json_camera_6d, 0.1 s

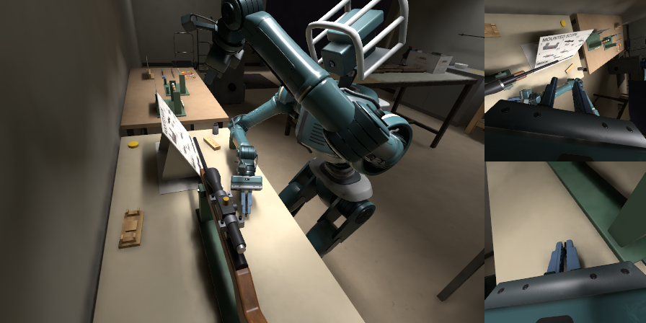R 14 172 829, -1 97 -25, -100 -3 -8, 7. L -82 -230 618, -39 23 89, 30 -89 36, 30. Base. Camera 629, 7 -83 -55
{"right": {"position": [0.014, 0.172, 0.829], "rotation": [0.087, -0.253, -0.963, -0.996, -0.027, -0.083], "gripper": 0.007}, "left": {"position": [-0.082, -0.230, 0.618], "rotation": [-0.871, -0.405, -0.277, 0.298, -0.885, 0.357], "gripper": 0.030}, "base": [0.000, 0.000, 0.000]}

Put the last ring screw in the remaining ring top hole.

{"right": {"position": [0.015, 0.163, 0.823], "rotation": [0.087, -0.253, -0.964, -0.996, -0.027, -0.083], "gripper": 0.000}, "left": {"position": [-0.082, -0.231, 0.618], "rotation": [-0.871, -0.406, -0.276, 0.299, -0.885, 0.357], "gripper": 0.030}, "base": [0.000, 0.000, 0.000]}
